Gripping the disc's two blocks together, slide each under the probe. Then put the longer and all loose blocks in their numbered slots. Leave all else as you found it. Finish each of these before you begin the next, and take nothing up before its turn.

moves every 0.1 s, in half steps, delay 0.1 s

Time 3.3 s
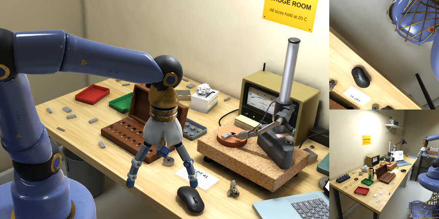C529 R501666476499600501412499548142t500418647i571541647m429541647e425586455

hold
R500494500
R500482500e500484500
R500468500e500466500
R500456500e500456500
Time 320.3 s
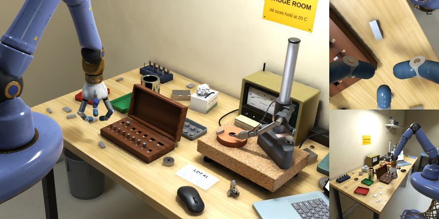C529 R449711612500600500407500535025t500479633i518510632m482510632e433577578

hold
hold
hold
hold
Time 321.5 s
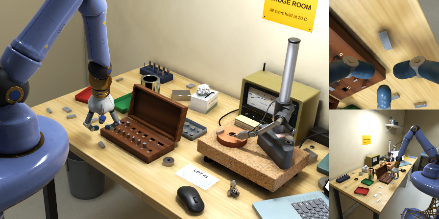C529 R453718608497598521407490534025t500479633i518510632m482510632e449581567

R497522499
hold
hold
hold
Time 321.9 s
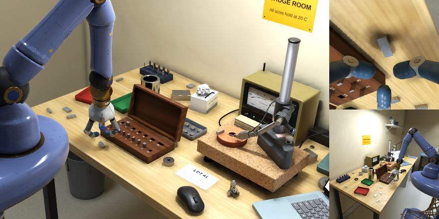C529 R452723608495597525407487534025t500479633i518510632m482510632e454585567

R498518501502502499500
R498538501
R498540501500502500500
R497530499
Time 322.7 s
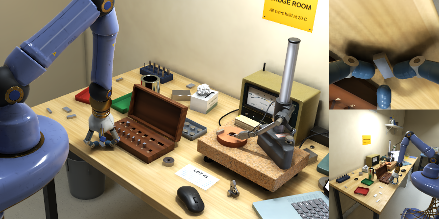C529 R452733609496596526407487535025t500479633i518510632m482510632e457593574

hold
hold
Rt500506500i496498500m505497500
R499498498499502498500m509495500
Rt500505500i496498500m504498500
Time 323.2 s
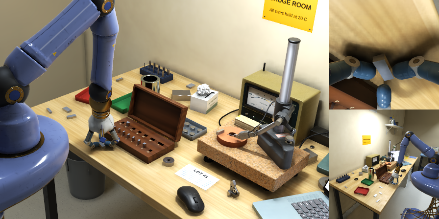C529 R452733608496597526407487535020t500482633i516509633m484509633e457594574

Rt500504500i496498500m505498500
Rt500499500i499500500m501500500
Rt500501498i497498498m503498498
Rt500502497i496497496m504497496
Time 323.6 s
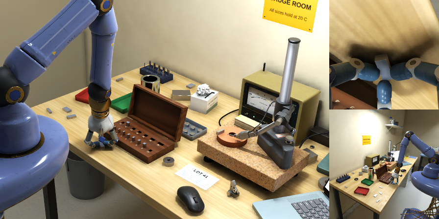C529 R452733608497597525407488536014t500485633i514509633m489507633e456593575

hold
R495500496500506500500t500503498m503498498
R490500492500512500500t500503499i497496498
R489498491500514500500
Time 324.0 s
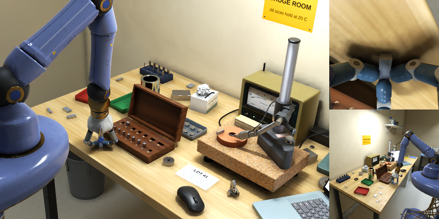C529 R451733608498597526409488539010t500485632i512509632m493504630e456593575

R491500489500516500500m501500500
R491500489500516500500
R491500489500514500500t500502499i498496498
R494500494500508500500t500501499i499499499
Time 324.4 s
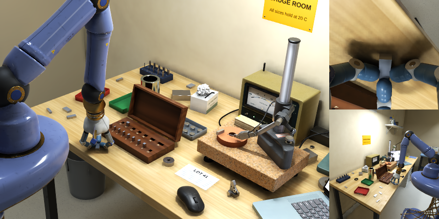C529 R449733605501597526414488549009t500485632i512509632m494504629e454592577

Rt500499500i501500500m499500500
R499500498t500498500i501501500m498501500
Rt500497500i502501500m497501500
Rt500497500i503502500m497502500
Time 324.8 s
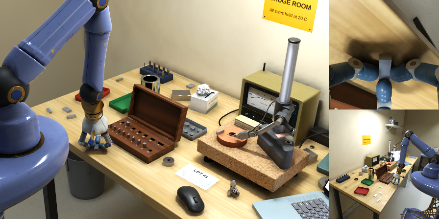C529 R448733605501597526415488551011t500484632i513509632m492504629e453592578

Rt500496500i504502500m492504501
Ri503501500m492505502
Rm494504502
Rm497502502
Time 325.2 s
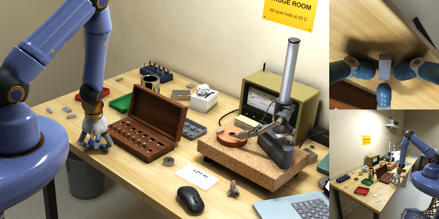C529 R448733605501597526415488551022t500480632i517511632m485509631e453592578

Ri501499500
Rm499501501
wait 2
R500482500498500501500
R502462499496502501500
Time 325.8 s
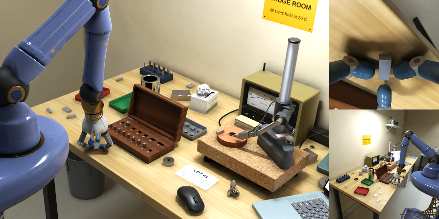C529 R448733605501597526415488551025t500479632i518510632m483510632e453592578

R501446494484504501500
R500440493471504503500
R498446494466506503500i499500500
R498462494468506502500
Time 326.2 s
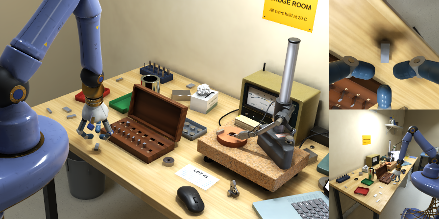C529 R449721603500599511416494555025t500479632i518510632m483510632e443582576

R498490497479504502500
R499514498
R502516499
R500508500
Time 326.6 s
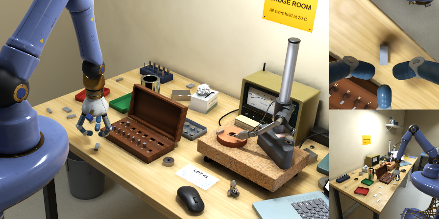C529 R448720602499600500418500557024t500479632i517510632m483510632e435580580

hold
hold
R501518509
R502536518500502500500
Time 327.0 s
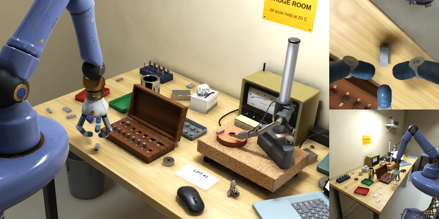C529 R448721602500600500418500557024t500479632i517510632m483510632e435581581

R503542522
R501540519502502499500
R499534513502502499500
R500526507
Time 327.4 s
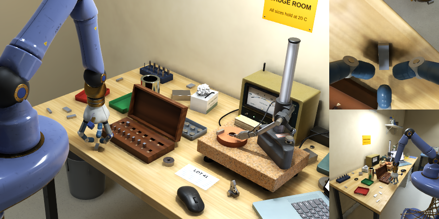C529 R449730606500600500419500558024t500479632i517510632m483510632e437588587

R501522502
R500518500
R499510498
R500504500m500499500
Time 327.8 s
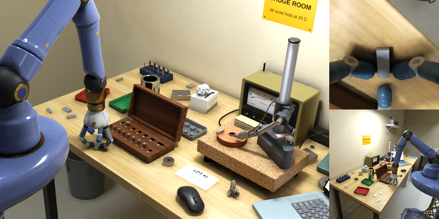C529 R449734607500600500419500559024t500479632i517510632m483511632e439593590

Rt500501500
Rm499499501
Rt500502501i498499501m501498501
R500498500t500504501i496498501m503497501
R499496503498502501500t500504500m504497500
R499496503t500505500i496497500m505497500
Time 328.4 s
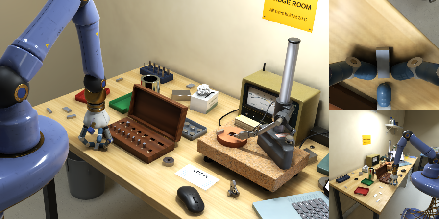C529 R449734607500600500419500559018t500483633i515509633m485508633e439593590

Rt500504500i495497500m505498500
Rt500499500i499499499m502499500
Rt500501498i497497497m502499498
Rt500503497i495496495m503498497
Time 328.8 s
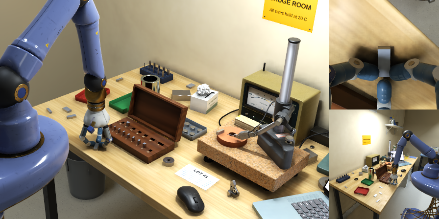C529 R449734607500600499419500559013t500484633i512508634m490506633e439593590

hold
R499496498t500505498i496496497m503498498
R500490500
R500484500t500504498i497494498
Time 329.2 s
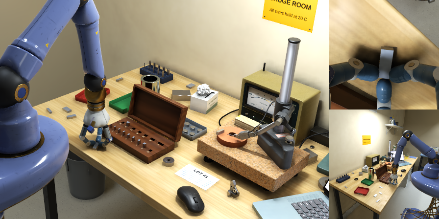C529 R448733607500600499419500559009t500485633i511509632m493504630e439592590

R500480500i497494497
hold
R500496500
hold
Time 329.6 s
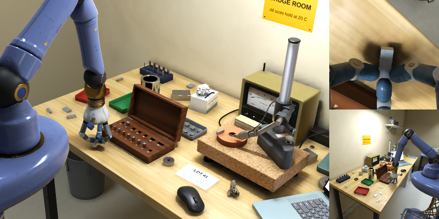C529 R448730607500600499419500559009t500485633i511509633m493504629e438590589

hold
R511476502500506500500
R527454508500516500500
R553438518500530500500i497493496e490466473
R575430527500544500500e489472476
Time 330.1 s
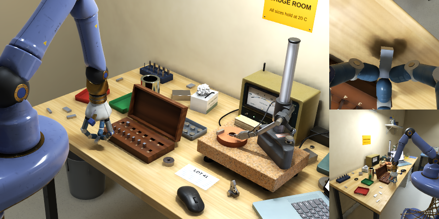C529 R451725608500600500423500564008t500485633i511509633m493504629e437586586

R589420532500552500500e493476476
R590422534503552498500
R576444528514544488500
R559470523526532478500i498493497
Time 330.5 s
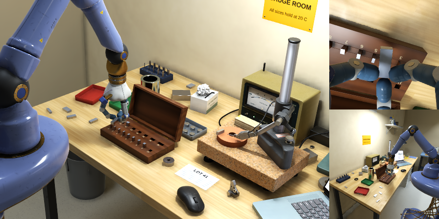C529 R469709615500600501450499587009t500485633i511508633m493504629e436581580

R534498516538518470500
R516520509542506465500
R508532504539500462500
R504538507537500461500
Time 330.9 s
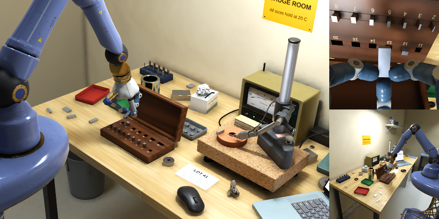C529 R478708619521595524463485592009t500485633i512508633m494504629e437578575

R503540508528500467500
R499540506519500475500
R497538502510500486500
R494534499504500495500
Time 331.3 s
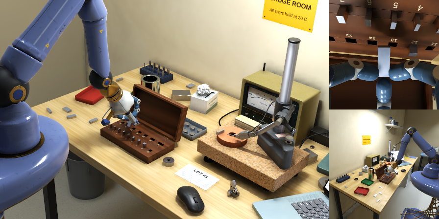C529 R480716621542581541459476588009t500485633i513507633m494504629e446586578

R492520496
R489504491
R488494489502500499500
R488492489
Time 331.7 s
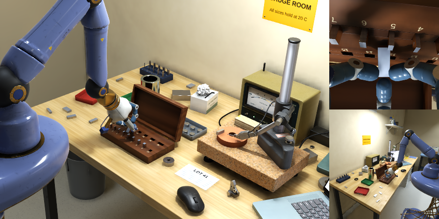C529 R479720620544579543458476588009t500485633i513507633m494504629e448590581

R488490489
R491490489
R494494494
R500496500
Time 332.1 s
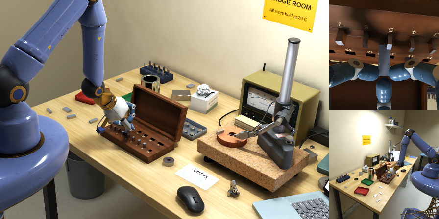C529 R476718618544579543458475587009t500485633i513507633m494504629e447588579

R508494509504500502500
R517492518511504502500
R523494523525508505500
R521496524536510507500
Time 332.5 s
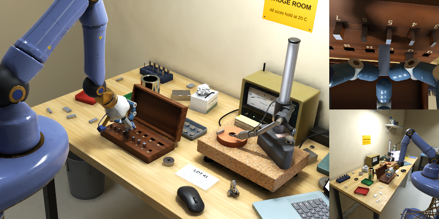C529 R478717620544577546460472587009t500485633i513507633m494504629e448588578

R518502519534508508500e562536466
R512508514525506505500e548534475
R507508507514504503500
hold
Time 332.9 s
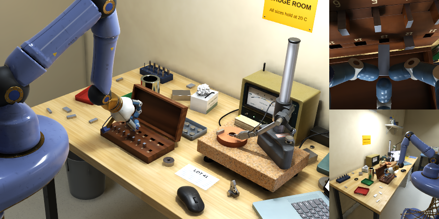C529 R482717625544568559467451581009t500485633i513507633m494504629e459595572

hold
hold
R498504501501500504500
R497506502501500509500
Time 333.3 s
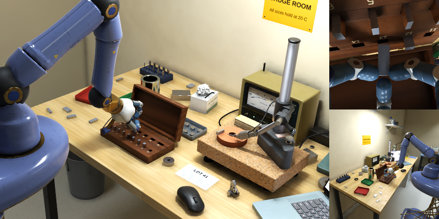C529 R482717625544567560468449580009t500485633i513507633m494504629e461596572

R501506502
R505504504
R508502504
R507502503
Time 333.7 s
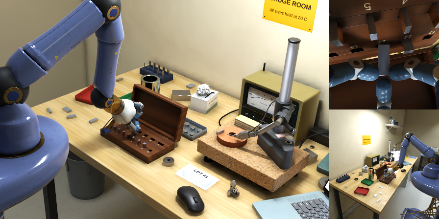C529 R482719626541568560470448580009t500485633i513507633m494504629e462597571

R506500501
R506500501
hold
hold
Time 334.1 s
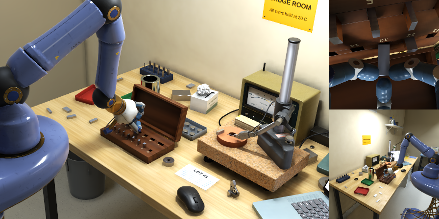C529 R483719626541568560470448580009t500485633i513507633m494504629e462597571

hold
R502500499502502496500
R502500499502504492500
R500500500499504491500
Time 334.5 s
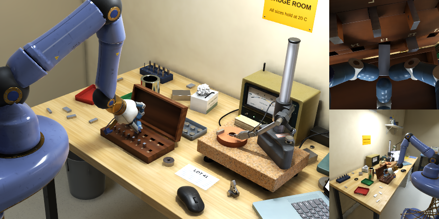C529 R484719626542568561470448580009t500485633i513507633m494504629e462598571

R497502502494502492500
R494504502492500491500
R494506502492500491500
R496504501494500494500
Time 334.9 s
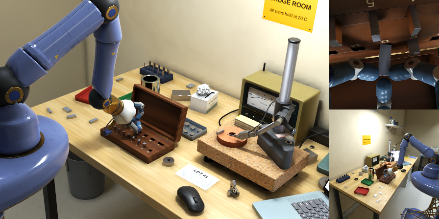C529 R483720627547566558467452581009t500485633i513507633m494504629e460598576

R500502500
hold
hold
R496502498494500499500
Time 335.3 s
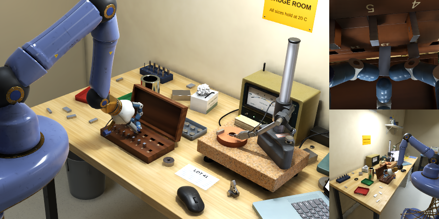C529 R483720627549567556466455583009t500485633i513508633m494504629e458599578

R492502498489498498500
R490502499486498497500
R492502498489498498500
R494504499491500497500
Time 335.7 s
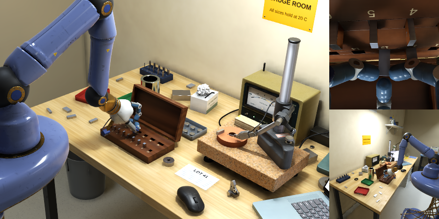C529 R482721626549570552465461585009t500485633i513508633m494504629e455597580

R497504499493500497500t500503498i497496498
Rt500501499i499499499
Rt500499500i501500500
R500500500t500498500i501501500m499501500
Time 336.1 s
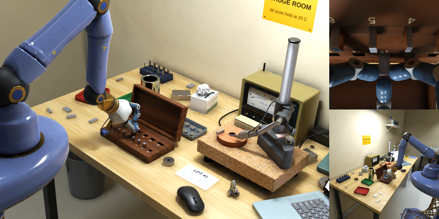C529 R481722626550571549464466587009t500485633i513508634m494504629e453597582

Rt500498500i502501500m498501500
Rt500497500i503501500m497502500
Rt500497500i504502500m496502500
hold
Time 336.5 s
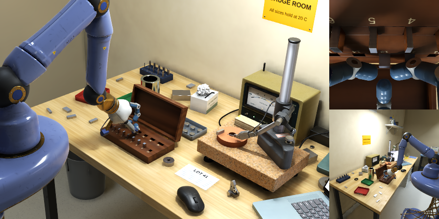C529 R481722626550571549464466587014t500482633i515509634m492505629e453597582

hold
Rm497502501
Rm497502501
hold
